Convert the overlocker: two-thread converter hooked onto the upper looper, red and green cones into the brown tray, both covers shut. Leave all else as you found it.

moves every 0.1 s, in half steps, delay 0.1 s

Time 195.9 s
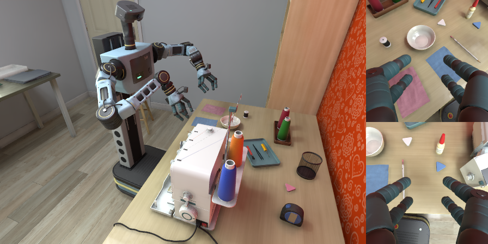C533 R497641483554582480466500406048t518468631i519532631m481533631r481468631e414622449 L535637553538572442416500446048t519533631i519468631m481467631r481533631e504604660

B495497500
B501493499
B503484500
B503473500
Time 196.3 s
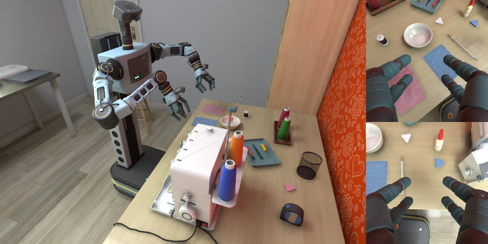C533 R495641483554582480466500406048t518468631i519532631m481533631r481468631e409622449 L533638553537572441416500446048t519533631i519468631m481467631r481533631e499604659

B503464500
B503456499
B504449500
B505443500
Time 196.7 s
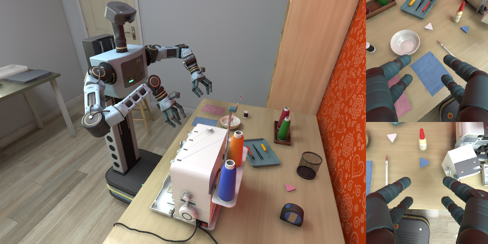C533 R488641466554582480465500406048t518468631i519532631m481533631r481468631e403622435 L526638536537572441416500446048t519533631i519468631m481467631r481533631e494604645

L500500500 B506438500
B506435499
B506434499
B506434500
